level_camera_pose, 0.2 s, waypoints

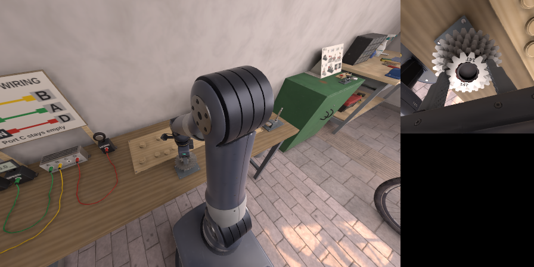R -76 573 388, 0 100 4, -14 -4 99, 60. Base. Camera 688, 0 72 69, 100 0 0
R481643347500600504486496599060 B500500500

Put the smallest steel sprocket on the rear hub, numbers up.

R481644347500600504486496599050
